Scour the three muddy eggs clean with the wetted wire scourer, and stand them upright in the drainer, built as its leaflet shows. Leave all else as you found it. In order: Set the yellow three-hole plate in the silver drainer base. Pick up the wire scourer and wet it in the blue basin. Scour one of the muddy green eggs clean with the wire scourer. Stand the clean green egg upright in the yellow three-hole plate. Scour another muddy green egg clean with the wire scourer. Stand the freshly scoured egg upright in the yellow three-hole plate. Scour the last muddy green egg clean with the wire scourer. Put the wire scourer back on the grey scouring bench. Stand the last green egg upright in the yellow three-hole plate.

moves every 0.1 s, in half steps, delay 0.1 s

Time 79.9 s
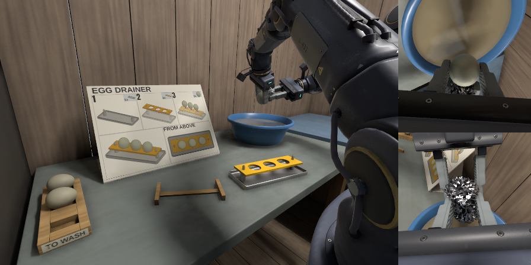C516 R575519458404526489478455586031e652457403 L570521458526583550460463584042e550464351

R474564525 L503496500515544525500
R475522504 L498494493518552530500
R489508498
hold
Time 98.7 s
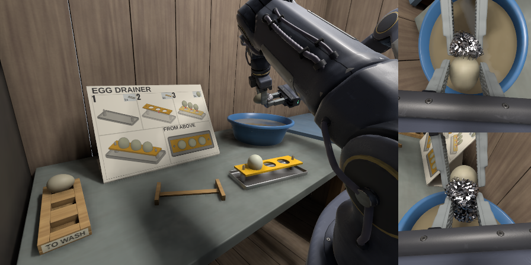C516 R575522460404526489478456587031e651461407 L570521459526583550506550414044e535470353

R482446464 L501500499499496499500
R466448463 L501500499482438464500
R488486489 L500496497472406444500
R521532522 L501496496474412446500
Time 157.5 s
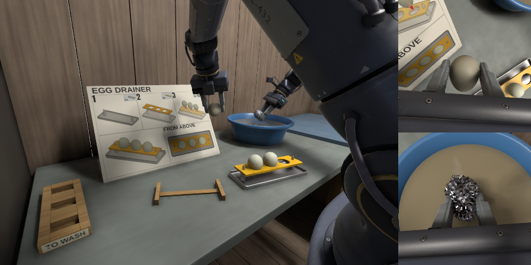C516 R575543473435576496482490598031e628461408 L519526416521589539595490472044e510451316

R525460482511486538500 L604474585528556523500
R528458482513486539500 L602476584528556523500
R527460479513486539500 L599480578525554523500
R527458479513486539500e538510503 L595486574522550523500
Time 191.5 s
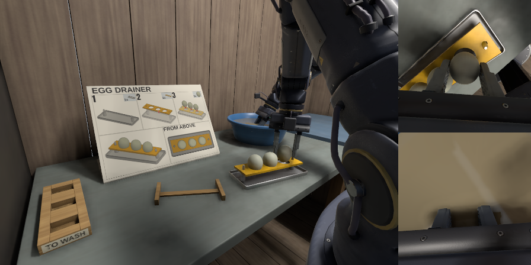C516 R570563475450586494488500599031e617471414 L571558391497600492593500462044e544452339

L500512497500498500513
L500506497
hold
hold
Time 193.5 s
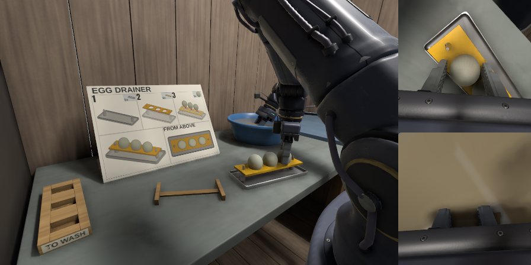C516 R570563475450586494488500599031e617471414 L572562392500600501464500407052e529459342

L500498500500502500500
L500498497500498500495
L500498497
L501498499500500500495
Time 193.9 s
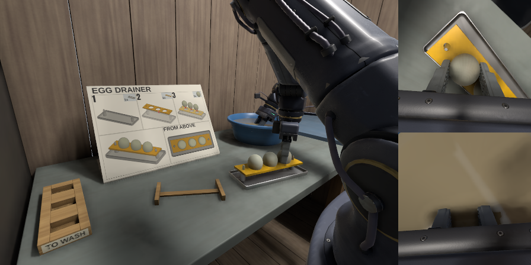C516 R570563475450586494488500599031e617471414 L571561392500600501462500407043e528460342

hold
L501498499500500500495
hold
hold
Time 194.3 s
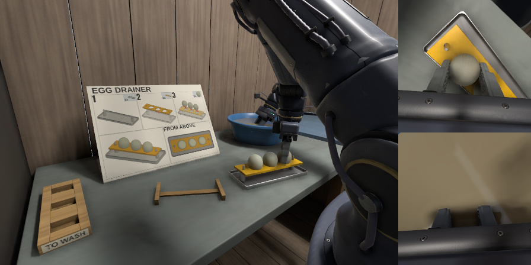C516 R570563475450586494488500599031e617471414 L571561392499600500462500407042e529460342

R501486499 L500488497501500499500
R503474497 L500472500
R506454497501498501500 L500448508506494497500
R507442495502498504500 L499428521511490494500
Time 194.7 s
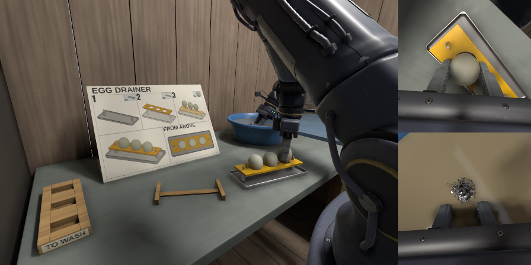C516 R570559475450586494488500599031e617470413 L572558392500600501462501407042e528459341

R510438495502496510500 L500416544518486489500
R512442492505494515500 L500412565526482483500
R517450491508492521500 L501410585534480477500
R518454487510490528500 L501410596539480473500
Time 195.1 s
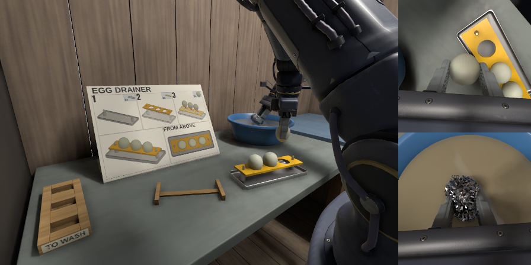C516 R572548475443582495485496599031e622464410 L572541403508598516474517405042e526454335

R522458485513488533500 L500414606537478472500
R525462485513488536500 L500428603530478473500
R526464483513486536500 L500442600525480476500
R528462482513486539500e550502502 L498454599520480478500
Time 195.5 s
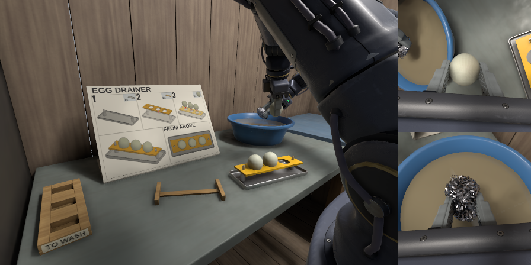C516 R577540472426567496479483596031e634460408 L572525425522589540494542410042e523454333

R526462481513486539500 L498472596512480481500
R526462481513486539500 L495486596505480483500
R528462482514486538500 L495498596501482487500
R526464481513486536500 L497504589498484490500
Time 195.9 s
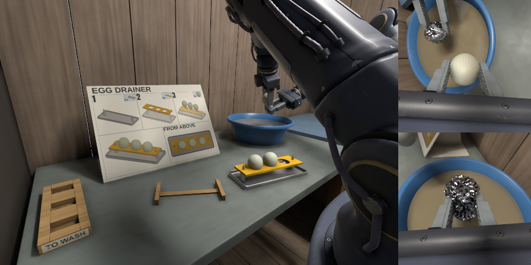C516 R583533469411546493477468592031e644461408 L571520445527583549512548413042e526461342

R518470481511488532500 L497506568497488492500
R505478483508490527500 L498504544497490494500
R491488486505494515500 L496500519500494497500
R486496492 L499498504
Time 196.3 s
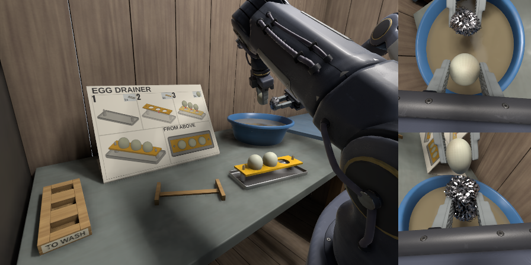C516 R585527466404527489478456587031e650464409 L571521458527583549522545413042e533471353

R488500495
hold
hold
hold
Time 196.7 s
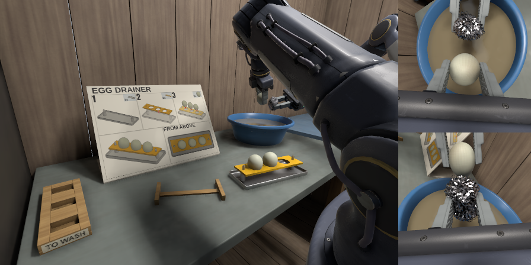C516 R584528465404526489478456587031e650464410 L571521459527582550522545414042e533472354

R470490486 L498498496500498500500
R447480475501498501500 L498498496496492496500
R453458465 L498496496486460476500
R480440463 L498498496480436463500
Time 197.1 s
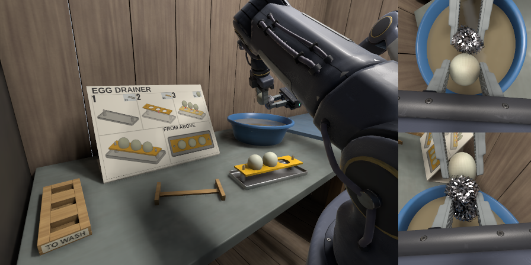C516 R577525462404526488477456587031e649463409 L571522459526583549527542414042e533472354

R475418450 L503496494495484490500
R461420448500500500500 L504498496517554532500
R485476484 L501500499529592554500e486522509
R524548530 L500498500529588551500
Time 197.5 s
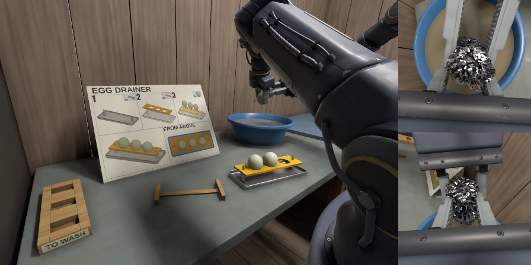C516 R572511453404526488477455587031e649453399 L571521458526583549523544413042e534471354

R525604558 L500498500508522512500
R502608554 L503496497485450469500
R498528509 L501496496472408444500
R506438464 L500494494472410447500
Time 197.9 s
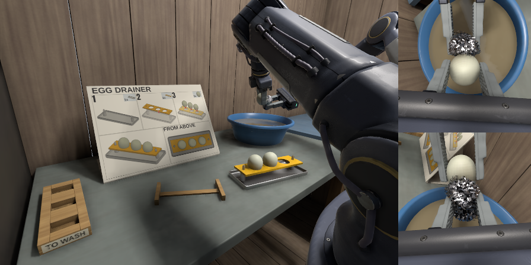C516 R575528463404525488477456587031e648463409 L571522459526583549522545413042e533473354

R489390438 L500494492494478486500
R465406441 L501498496517550529500
R484476485 L500502500529594554500
R523548532 L500500500528590553500
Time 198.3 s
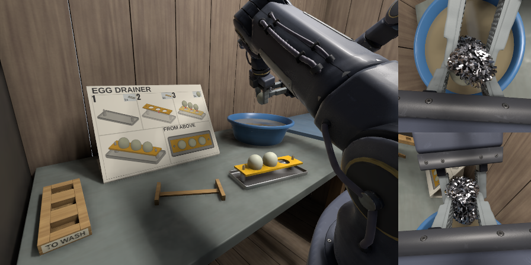C516 R571511453404526488477455586031e649453399 L571521458526583549523544413042e533472354

R526604557 L500498500508522512500
R502608551 L503496497485448469500
R495530509 L501494496472406444500
R504436466 L500494494472412447500
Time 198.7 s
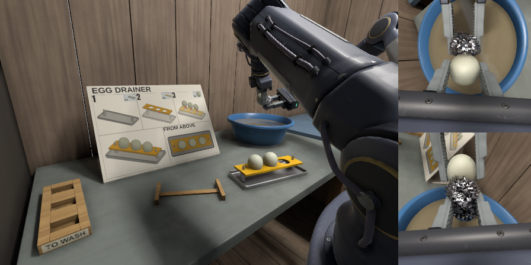C516 R575528463404525488477456587031e648464410 L571522459526583549522544413042e533473354

R489388438 L498496493494480486500
R465408441 L501500496515552531500
R485478484 L501502499529592554500
R525546529 L500498500529590554500
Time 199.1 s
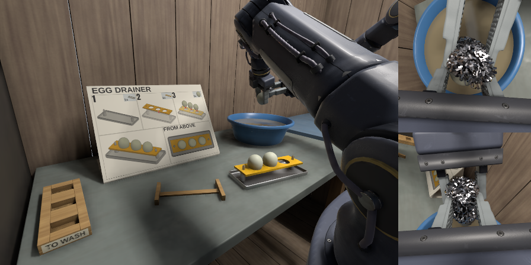C516 R571511453404526488477455587031e649453399 L571521458526583549523544413042e534472354

R530578547 L499498499514538524500
R507574537 L500496497494482489500e497504503
R487564526 L500496494483446468500
R487556520 L501496496485446467500
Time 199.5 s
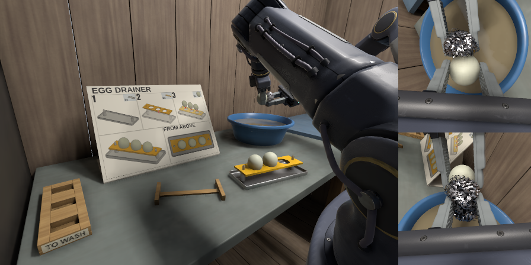C516 R575524462404525488477456587031e649461407 L570522459526583549505549413042e533473354

R496516504 L503496497497486492500
R508466483 L500496497511532518500
R512436470 L498496496518556533500
R507430463 L498500496517550529500
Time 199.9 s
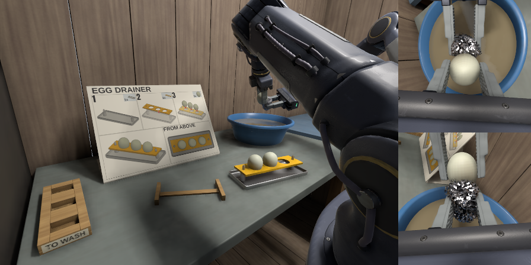C516 R575525462404526488478456587031e648463410 L571521459526583549506549413042e533472354

R480424454 L500502497500496497500
R461424451 L500500497480438463500
R487476482 L501498496471404443500
R525550529 L501496499474414449500
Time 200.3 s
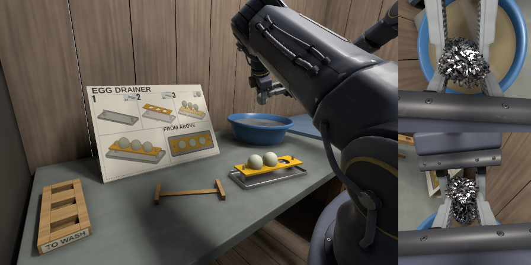C516 R571511454404526488477455587031e649453399 L570521458526583549523544413042e533472354

R526602557e485570573 L500498500492480488500
R501608552 L500496497515552531500
R496542519 L500494494529594554500
R509462481 L500496494530590553500
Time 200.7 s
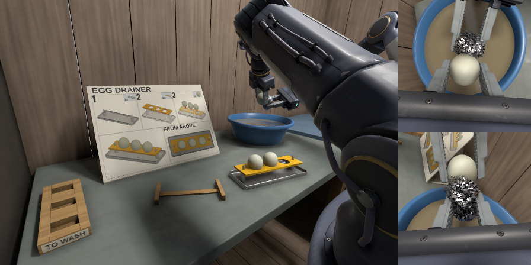C516 R575529463404526488477456587031e647463409 L571522459526583549523544413042e534472354

R496402448 L500496494508520512500
R473398437 L501498496485450469500
R488472481 L501498499471408443500
R518560533 L500498500472412447500
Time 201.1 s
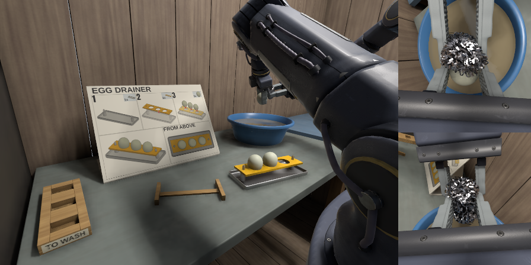C516 R573512454404526488478455586031e649454400 L571521458527583549521545413042e533472354

R512608558 L499500501492476488500
R482594540 L501496499515550531500e490512505
R485548516 L500496494529594554500
R508494497 L500496494529588551500
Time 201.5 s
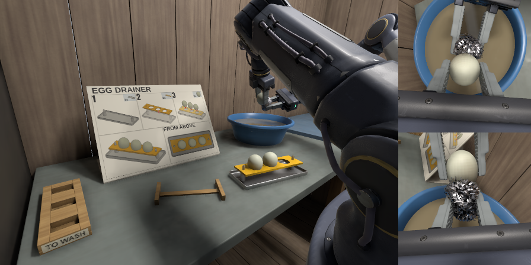C516 R573529464404525488477456587031e647464410 L571521459526583549524543413042e534472354

R517430467 L503498494509524514500
R504400449 L501498496485448469500
R496470483 L498498496471408446500
R497568530 L500500497471410446500
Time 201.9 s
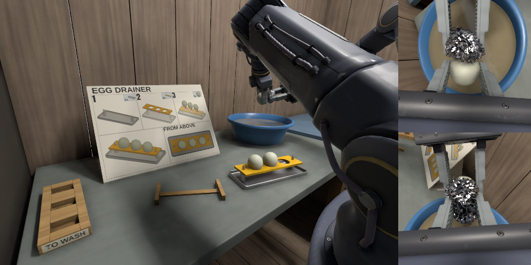C516 R575516457404526489478455586031e649457404 L571521458526583549521545413042e533472354

R493594543 L500500503488460475500
R481554521 L503496500507520510500
R473522502 L500494494518554530500
R477512498 L498496493517550529500
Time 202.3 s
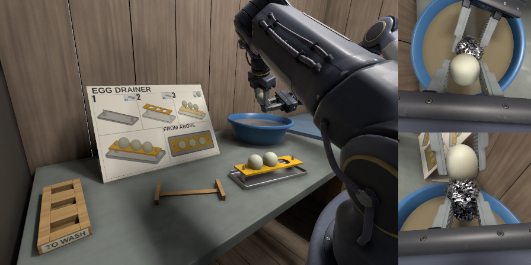C516 R573530464404525488477456587031e647465411 L571521459526583549539537416042e534472354

R500484492 L500500497499498499500
R519460485 L500500497482440464500
R510484493 L501498496474414449500
R486518503 L500500497472412447500
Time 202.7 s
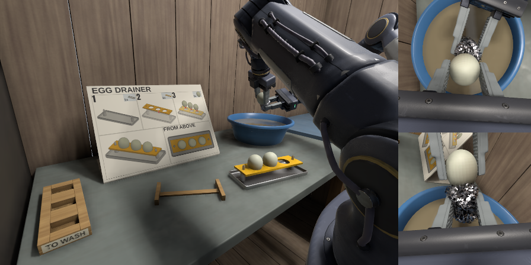C516 R574527463404526489478455587031e647464410 L571521459527583550552531420042e534471354

R490510502 L500502500473416450500
R509476490 L501498499474418452500
R504486493 L501496496474418452500
R485520502 L501498496474418452500
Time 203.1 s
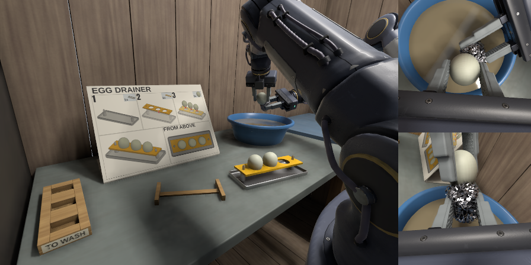C516 R574527463404526488478455587031e647464410 L571521459526583549592493463042e537469353

R490510502 L500500500475418450500
R509478490 L501498499475418450500e506498500
R504488493 L501496493477420451500
R485520502 L500498494474418452500
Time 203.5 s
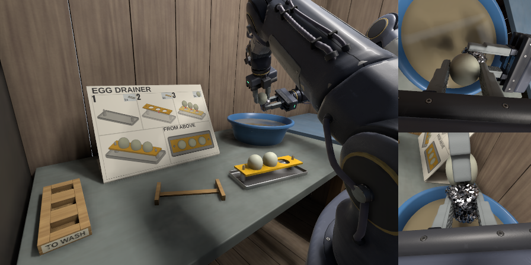C516 R574527463404526488478455587031e647464410 L571521459526583549588459522042e539468353

R492508500 L500500500474420452500
R509476490 L500500500474418452500
R504488493 L501496496475418450500
R485522502 L501498496475418450500
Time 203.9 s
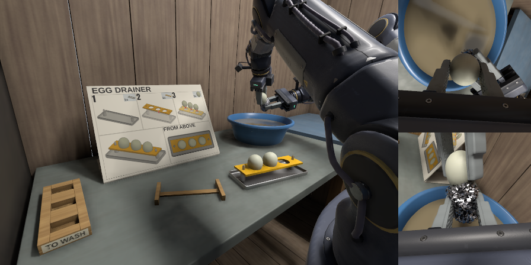C516 R574527463404526488478455587031e647464410 L571521459526583549544445571042e542466352

R489514500 L499502499474418452500
R508480488 L500500500477422454500
R516468485 L501496496486450471500
hold
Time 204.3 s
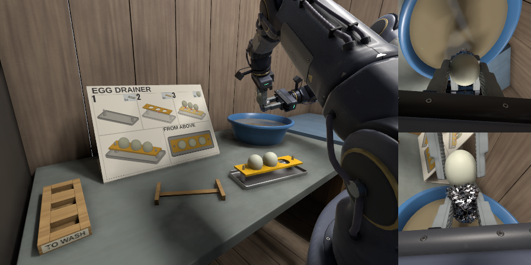C516 R573527463404526488478455587031e647464411 L571521459526583549481454587042e545465352

hold
hold
hold
R506474484 L500498497491470481500
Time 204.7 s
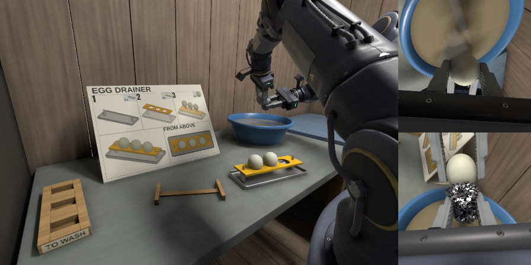C516 R574527462404526488478455587031e648463410 L571521459526583549477456587042e545465352

R512446470 L500498497483448468500
R491414451 L500498497495484490500
R469412445 L503500497514542526500
R489474485 L500500497526582548500
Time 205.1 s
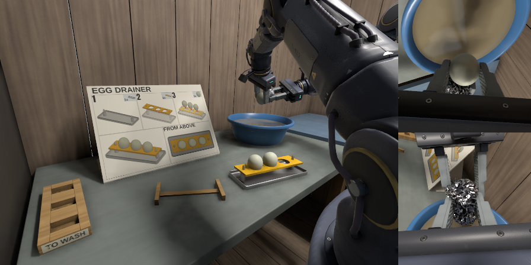C516 R574515456404526488478455587031e649456403 L571521459526583549461462584042e546465352

R524554536 L500500497527584550500
R521610563 L499500501508524512500
R492606547e475576572 L501496499485450469500
R493522502 L501494496469408445500
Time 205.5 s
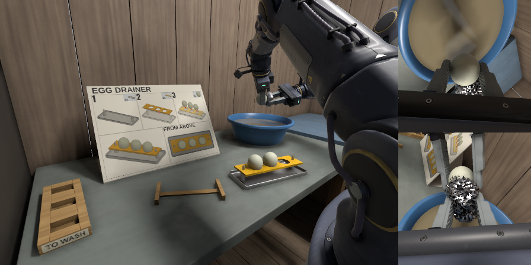C516 R575526462404525488477456587031e649460407 L571522459527583549497450586042e544466352

R511424459 L500494494474412449500
R495382435 L501496493495478487500
R464406439 L501498496518552530500
R484480488 L497502500529592554500
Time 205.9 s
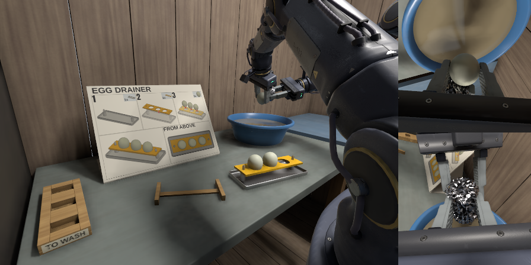C516 R574513455404526489478455587031e649455402 L571521458526583550458463583042e547464351

R524550536 L497502500526586551500
R525604561 L501498499505520513500
R499608551 L501496496485450469500
R495528506 L500494494472408444500e510498498
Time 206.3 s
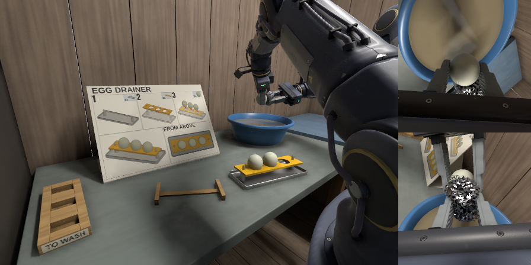C516 R575524462404526488477456587031e648459406 L571522459526583549498450587042e545466352

R507434460 L500496494474410446500
R489384435 L501494493494476486500
R464406442 L501498496517552532500
R485476486 L499500501529594554500
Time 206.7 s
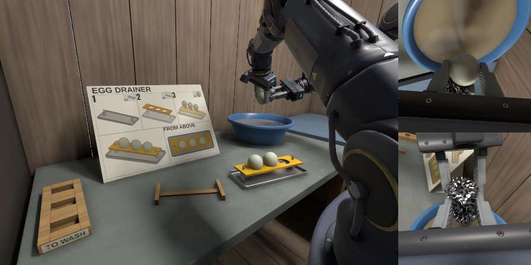C516 R574514455404526489478455587031e649456402 L571521458526583549458464583042e546464351

R527546533 L500500500528592553500
R532578548 L500498500512538522500
R504576537 L501498496494480489500
R484566523 L500496494483446468500
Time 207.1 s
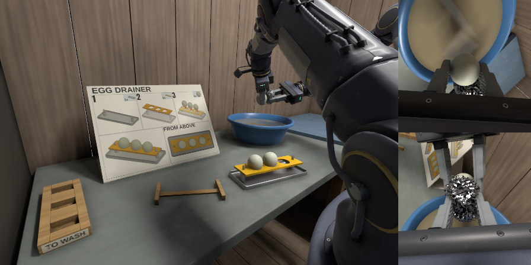C516 R576521461404525488477456587031e649458405 L571522459526583549506448585042e544466352

R482556519 L500496494483448468500
R494512503 L500496497497488492500
R508462483 L500498497511530518500
R514434470 L500496494518556533500
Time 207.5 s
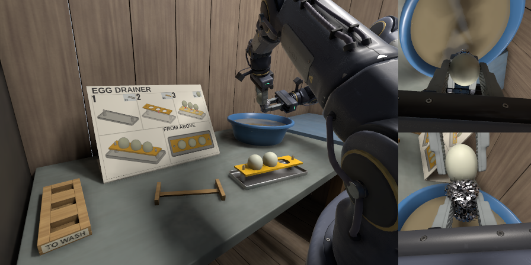C516 R574529463404525488477456587031e647466411 L571521459527583549482455587042e545466352

R508428464 L501500496517550529500
R481422453 L500500497500498497500
R461424448 L500500497482438464500
R488482481 L500496497471406446500
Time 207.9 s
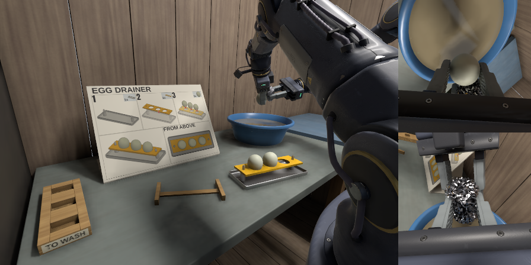C516 R573514456404526488478455587031e649455402 L570522458527583549498450586042e544466352

R528550529 L501498499472410447500
R526604560 L501500501494478486500
R498608555 L501498499517552529500
R495536517 L497494494529592554500
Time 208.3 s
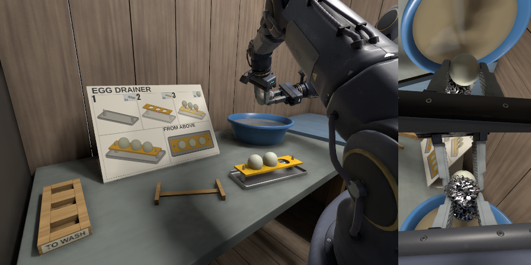C516 R575524461404525488477456587031e649459406 L571522459526583549458464583042e547465352

R509452478 L498494493528588553500
R494398445 L501494493508522512500
R469404436 L501498496485450469500
R488478481 L500500500472408444500
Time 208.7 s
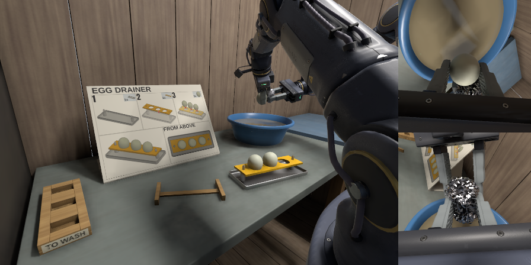C516 R574515456404526488478455587031e649457403 L571521458526583549497450586042e544465352

R524558533 L500500500474414449500
R518604557 L501500501492478488500e497504503
R485600546 L501496499515552531500
R484550520 L497496494529592554500
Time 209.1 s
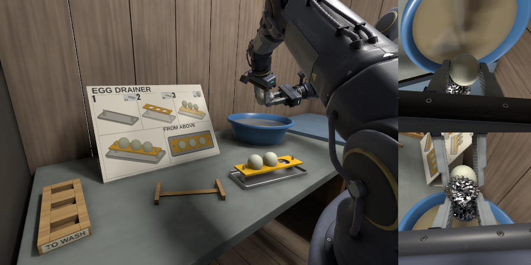C516 R575525462404525488477456587031e649461407 L571522459526583549458464583042e547465352

R507492498 L500496494529588551500
R513424463 L501496493508522512500
R501398443 L501498496485450469500
R496470478e495478482 L501498496471408443500
